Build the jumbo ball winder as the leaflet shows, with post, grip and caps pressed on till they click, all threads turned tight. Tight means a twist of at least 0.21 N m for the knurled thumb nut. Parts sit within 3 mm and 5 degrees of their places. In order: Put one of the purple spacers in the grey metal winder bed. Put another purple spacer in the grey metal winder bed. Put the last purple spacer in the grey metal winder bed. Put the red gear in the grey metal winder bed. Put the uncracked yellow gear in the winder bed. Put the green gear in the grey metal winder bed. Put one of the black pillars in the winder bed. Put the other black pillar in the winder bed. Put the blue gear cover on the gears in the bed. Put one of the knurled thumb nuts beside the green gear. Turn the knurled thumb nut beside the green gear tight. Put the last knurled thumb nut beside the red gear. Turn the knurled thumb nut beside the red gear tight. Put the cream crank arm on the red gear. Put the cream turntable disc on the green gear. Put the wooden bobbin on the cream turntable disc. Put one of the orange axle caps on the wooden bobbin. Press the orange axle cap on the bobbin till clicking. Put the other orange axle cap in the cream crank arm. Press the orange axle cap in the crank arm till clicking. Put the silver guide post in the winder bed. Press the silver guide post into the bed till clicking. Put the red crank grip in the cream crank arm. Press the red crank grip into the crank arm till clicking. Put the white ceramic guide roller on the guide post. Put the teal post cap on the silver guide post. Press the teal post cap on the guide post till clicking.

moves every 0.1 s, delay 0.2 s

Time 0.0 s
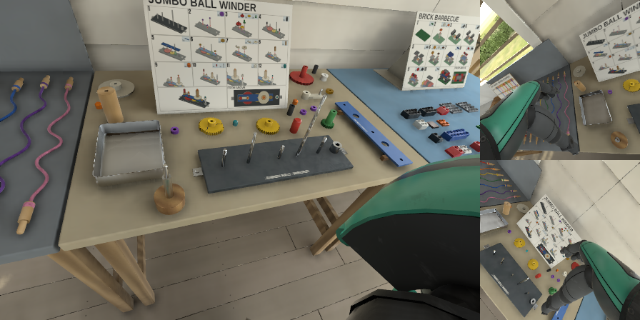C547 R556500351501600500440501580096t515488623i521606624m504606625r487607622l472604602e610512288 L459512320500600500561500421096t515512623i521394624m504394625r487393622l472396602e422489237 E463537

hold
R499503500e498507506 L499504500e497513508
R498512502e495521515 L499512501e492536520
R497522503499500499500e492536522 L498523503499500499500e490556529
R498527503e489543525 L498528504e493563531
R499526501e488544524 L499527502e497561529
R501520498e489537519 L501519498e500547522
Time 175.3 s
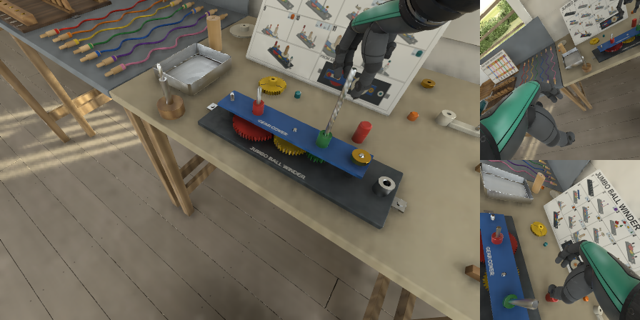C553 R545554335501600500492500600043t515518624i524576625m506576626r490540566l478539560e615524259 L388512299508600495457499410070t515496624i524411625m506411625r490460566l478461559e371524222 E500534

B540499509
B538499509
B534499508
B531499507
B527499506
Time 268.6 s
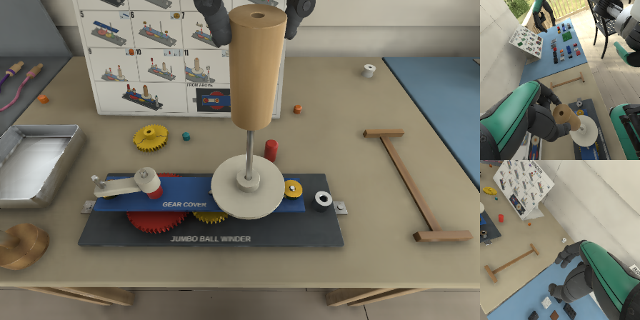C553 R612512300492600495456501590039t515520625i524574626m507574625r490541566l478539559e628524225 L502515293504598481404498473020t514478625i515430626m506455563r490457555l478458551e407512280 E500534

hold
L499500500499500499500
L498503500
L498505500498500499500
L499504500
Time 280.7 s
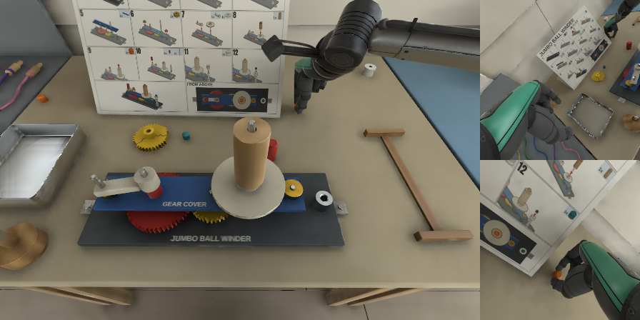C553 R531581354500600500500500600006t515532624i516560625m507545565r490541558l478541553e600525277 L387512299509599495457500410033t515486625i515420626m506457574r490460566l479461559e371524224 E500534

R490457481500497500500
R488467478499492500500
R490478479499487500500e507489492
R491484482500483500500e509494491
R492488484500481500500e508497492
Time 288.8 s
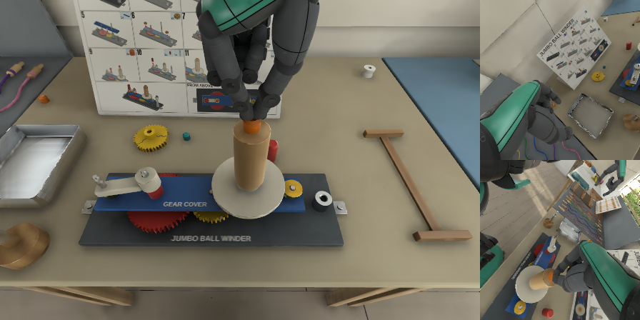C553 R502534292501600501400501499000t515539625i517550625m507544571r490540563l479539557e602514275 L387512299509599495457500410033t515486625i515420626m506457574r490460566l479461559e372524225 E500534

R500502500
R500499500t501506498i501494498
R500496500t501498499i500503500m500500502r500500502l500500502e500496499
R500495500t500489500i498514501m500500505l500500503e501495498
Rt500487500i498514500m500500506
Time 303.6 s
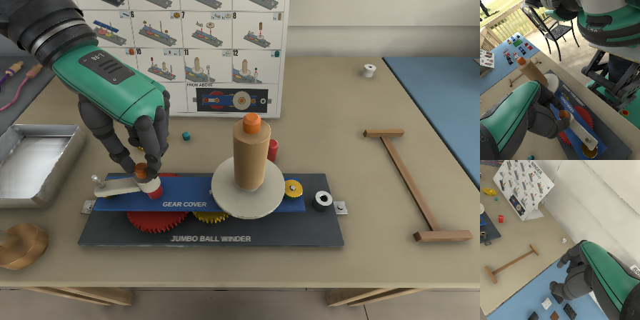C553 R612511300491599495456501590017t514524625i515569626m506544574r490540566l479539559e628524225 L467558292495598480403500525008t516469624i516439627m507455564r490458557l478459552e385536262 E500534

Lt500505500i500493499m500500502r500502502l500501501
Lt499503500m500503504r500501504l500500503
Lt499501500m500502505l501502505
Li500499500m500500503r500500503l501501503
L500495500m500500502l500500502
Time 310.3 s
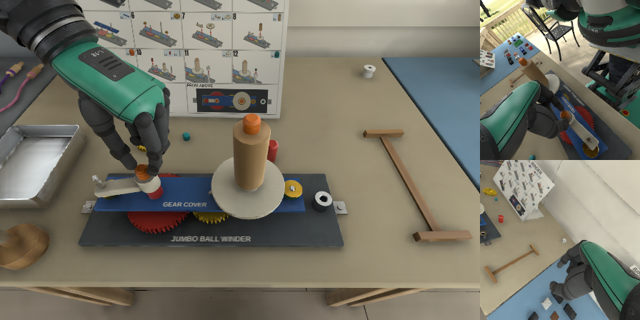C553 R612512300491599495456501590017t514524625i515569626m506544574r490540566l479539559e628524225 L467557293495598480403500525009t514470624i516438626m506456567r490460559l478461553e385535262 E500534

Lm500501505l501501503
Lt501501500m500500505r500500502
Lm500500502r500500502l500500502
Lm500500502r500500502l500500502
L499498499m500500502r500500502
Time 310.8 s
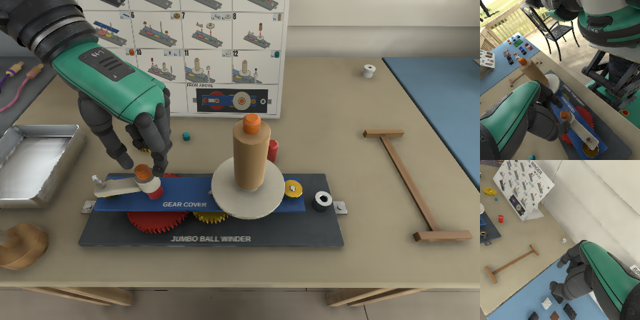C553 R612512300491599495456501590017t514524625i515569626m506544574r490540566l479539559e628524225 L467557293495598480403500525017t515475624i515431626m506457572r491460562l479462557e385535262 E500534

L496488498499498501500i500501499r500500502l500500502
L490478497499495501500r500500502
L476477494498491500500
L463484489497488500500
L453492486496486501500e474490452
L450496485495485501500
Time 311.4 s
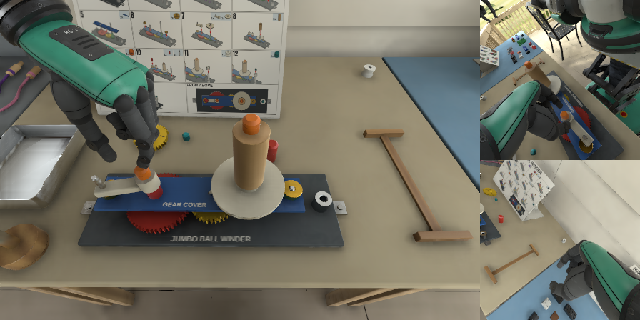C553 R612512300491599495456501590017t514524625i515569626m506544574r490540566l479539559e628524225 L462551291495597478402500519016t515475624i515431625m506457574r491460565l479461559e383533259 E500534

L450498486495485500500
L451500486495486500500
L452500486496486500500
L453501486496486500500
L458502487497488500500
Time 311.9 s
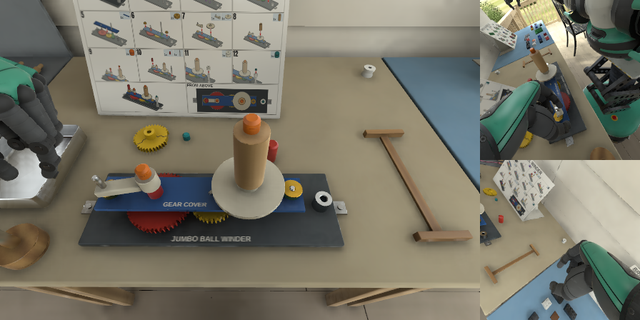C553 R612512300491599495456501590017t514524625i515569626m506544574r490540566l479539559e628524225 L439549284502596471400500493016t515475624i515431625m506457574r491460566l479461559e372529232 E500534

L465503489497491500500
L475506493498494500500
L484508496
R500500500 L493506498499499501500
hold
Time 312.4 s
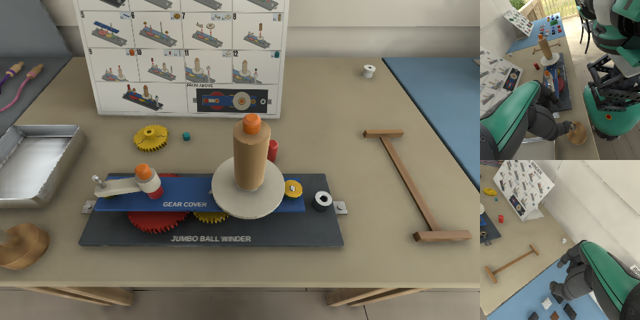C553 R612512300491599495456501590017t514524625i515569626m506544574r490540566l479539559e628524225 L420550278509594467403500474016t515475624i515431625m506457574r491460566l479461559e372524212 E500534

L500500500
hold
hold
L500506497
L500513494501500499500e501501490
L500517495
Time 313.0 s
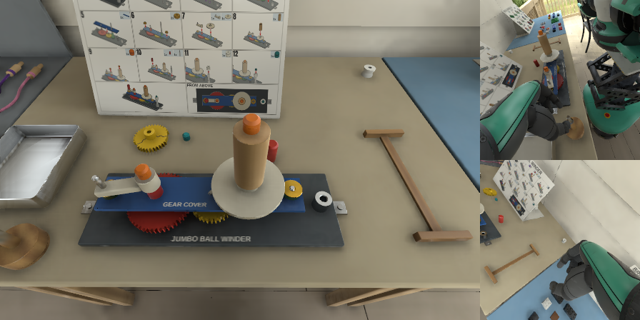C553 R612512300491599495456501590017t514524625i515569626m506544574r490540566l479539559e628524225 L418552277509594466404499473016t515475624i515431625m506457574r491460566l479461559e372524211 E500534

L500517498
L500518499
L500518500
L500516500
L500514500
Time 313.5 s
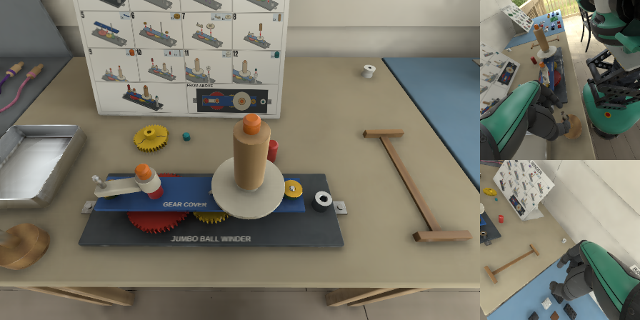C553 R612512300491599495456501590017t514524625i515569626m506544574r490540566l479539559e628524225 L418560275510594467404501473016t515475624i515431625m506457574r491460566l479461559e372524208 E500534

L500511500
L500508500
L500504500
hold
hold
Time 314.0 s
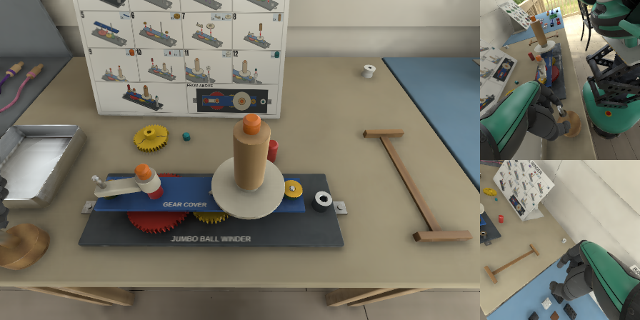C553 R612512300491599495456501590017t514524625i515569626m506544574r490540566l479539559e628524225 L418566276510594467404501473016t515475624i515431625m506457574r491460566l479461559e372524208 E500534

Lt500497500i500502500
Lt500495500i500504500
Lt500495500
Lt500495500i500504500
Lt499496500i500504500
Lt499496500i500504500
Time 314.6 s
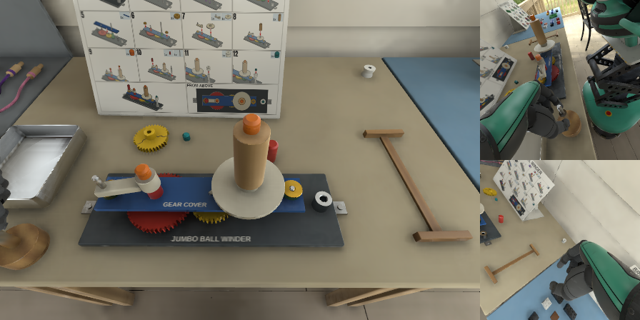C553 R612512300491599495456501590017t514524625i515569626m506544574r490540566l479539559e628524225 L418567276510594467404501473010t515470625i515435625m506457574r491460566l479461559e372523208 E500534

Lt500495500i501504500
Lt500495500i500504500
Lt500498499i500502499
Lt501494498i501507498m500500498r500499499l500499499
Lt501490496i502511496m500500497r500500497l501500497
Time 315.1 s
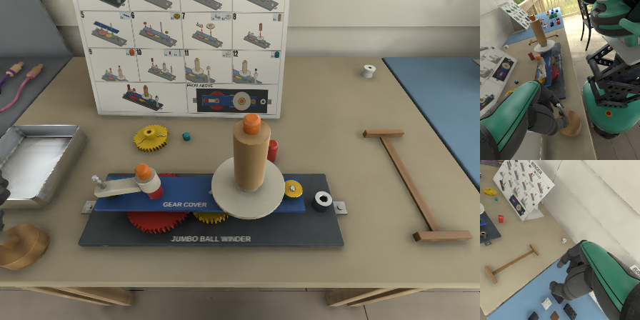C553 R612512300491599495456501590017t514524625i515569626m506544574r490540566l479539559e628524225 L418567276510594467404501473004t515466625i515438626m506457574r491460566l479461559e372523208 E500534

Lt501489496l501499497
Lt501488496m500500497r500500497
Li501510497m500500497r500500497l501500498
Lm500500497l500500498
Lm500500497r499500497l500500498
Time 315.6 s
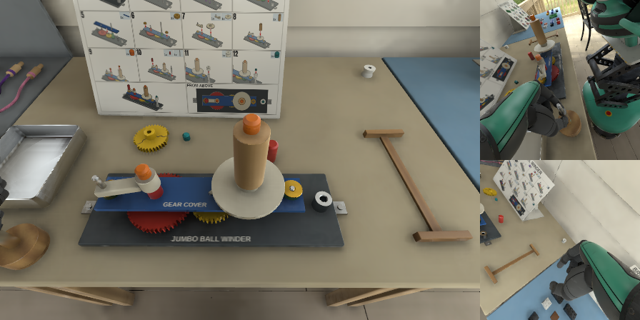C553 R612512300491599495456501590017t514524625i515569626m506544574r490540566l479539559e628524225 L418567276510594467404501473003t515466624i516440625m506456571r491460562l479460556e372523208 E500534

hold
Li502511497m500500497r500499497l500499498
hold
L500498500m500500497r500499498l500499498
L500495500
L500492500
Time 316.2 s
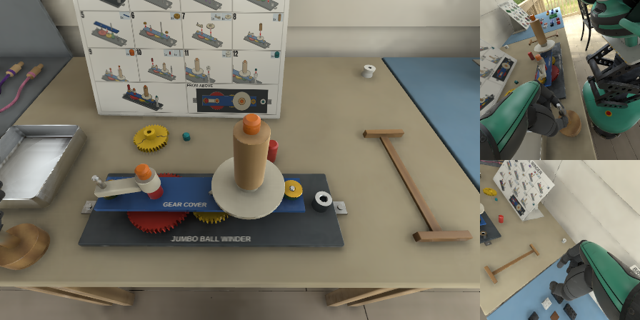C553 R612512300491599495456501590017t514524625i515569626m506544574r490540566l479539559e628524225 L418567276510594467404501473003t515465624i516440625m507456566r490459558l479460552e372523208 E500534

L500491500t502489497m500499498r500499499l500499499
L500490500
L500488500
L500487499r499498499
L502481499
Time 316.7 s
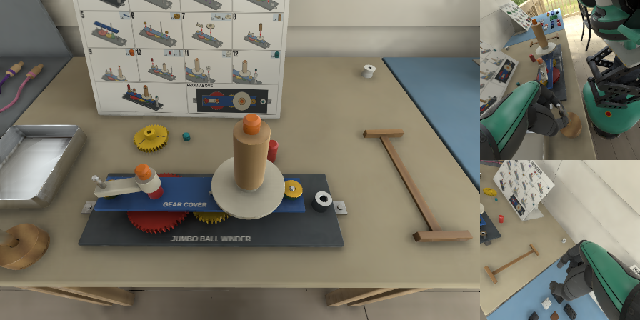C553 R612512300491599495456501590017t514524625i515569626m506544574r490540566l479539559e628524225 L418563276510594467404501473003t515465624i516440625m507455563r490458556l478458551e372523208 E500534

L506473498
L516468495499502500500
L530468490499503500500
L542471486500503500500
L548475483500503500500
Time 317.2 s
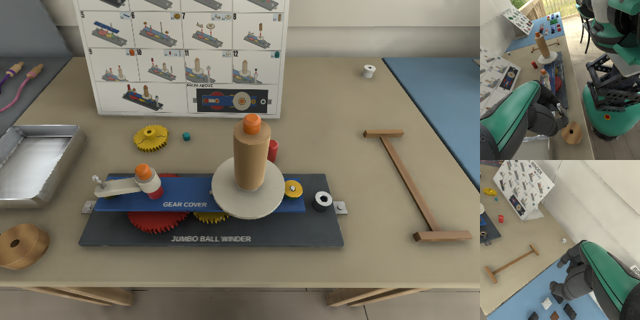C553 R612512300491599495456501590017t514524625i515569626m506544574r490540566l479539559e628524225 L421553275509594467403500474003t515465624i516440625m507455563r490457556l478458551e372524209 E500534

L550477482500503499500
L550479483500503499500
L550479483500503499500
L551479483500503499500
L552480484499503499500
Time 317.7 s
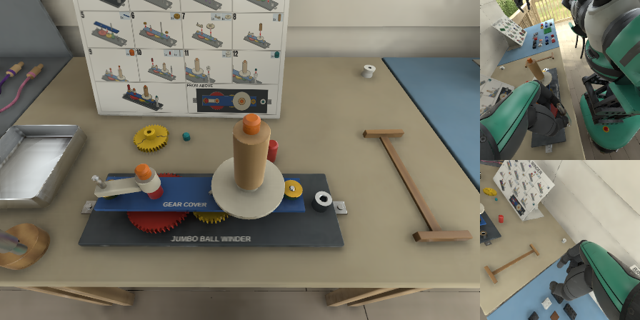C553 R612512300491599495456501590017t514524625i515569626m506544574r490540566l479539559e628524225 L446539266507594467402500480003t515465624i516440625m507455563r490457556l478458551e371525218 E500534

L553482488499502499500e512500558
L554487494500502499500e520496562
L555494501500503499500e527492562
L555501510500503499500e533495561
L552508519500503499500
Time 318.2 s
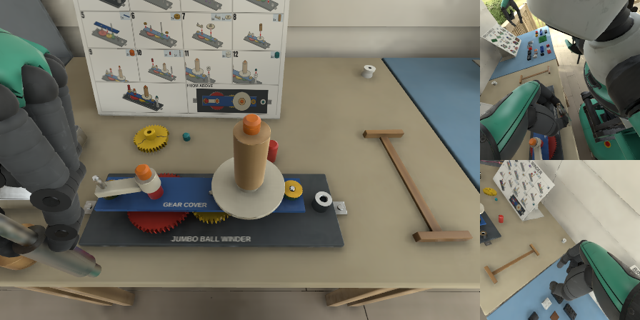C553 R612512300491600495456501590017t514524625i515569626m506544574r490540566l479539559e628524225 L472531261505594466401500485003t515465624i516440625m507455563r490457556l478458551e376526246 E500534

L550513525500502499500
L548517528500502499500
L547518529501502499500
L546518530501503499500e539502530
L546518530501503499500e539501526
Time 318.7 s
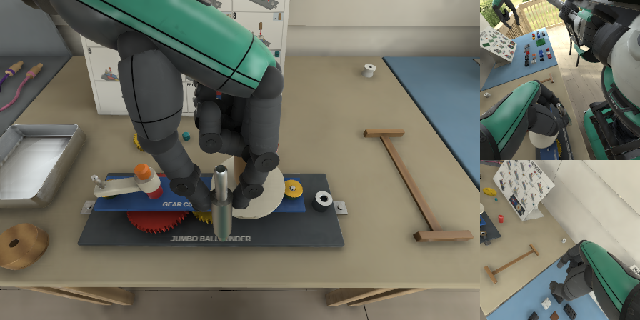C553 R612511300491600495456501590017t514524625i515569626m506544574r490540566l479539559e628524225 L498536271503594465400499491003t515465624i516440625m507455563r490457556l478458551e395524273 E500534

L546518530501502499500
L545520530501502499500
L544522529501502499500
L539525526501502500500
L531527520501502500500
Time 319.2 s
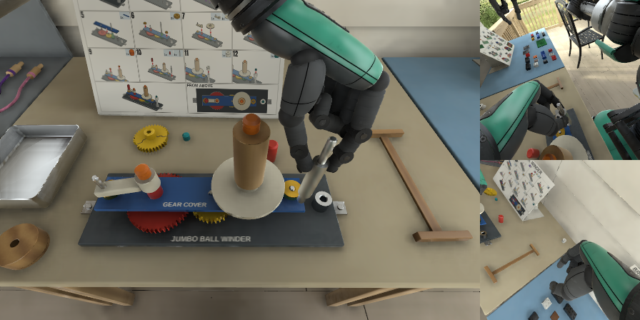C553 R612512300491599495456501590017t514524625i515569626m506544574r490540566l479539559e628524225 L520545286501594465400500496003t515465624i516440625m507455563r490457556l478458551e415526286 E500534

L520526514
L509524508501501499500e506508501
L502517503
L499508501
Lt503489497i501511496
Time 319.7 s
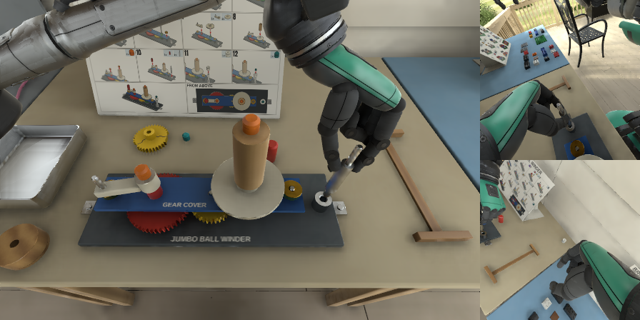C553 R612512300491599495456501590017t514524625i515569626m506544574r490540566l479539559e628524225 L531557294500594466400500499003t515465624i516440625m507455563r490457556l478458551e429531291 E500534

hold
hold
L499501501500500498500
L498503501500500497500
L498505501
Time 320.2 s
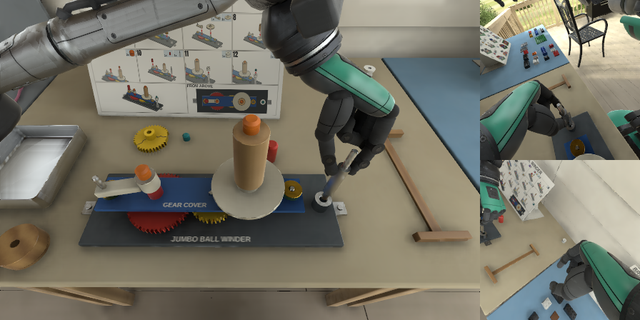C553 R612512300491599495456501590017t514524625i515569626m506544574r490540566l479539559e628524225 L531558294501594466400501499003t516466624i516440625m507455563r490457556l478458551e428532291 E500534

L499504500500500499500
L500504500
L500503500
L500503500
L500503500t500489497
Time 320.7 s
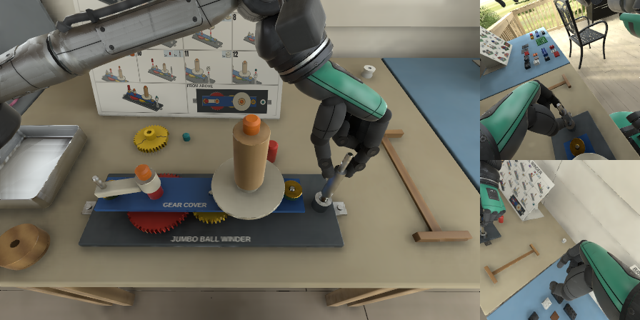C553 R612512300491599495456501590017t514524625i515569626m506544574r490540566l479539559e628524225 L531560294503594466400503499003t516466624i516440625m507455563r490457556l478458551e427534290 E500534

hold
hold
hold
hold
hold
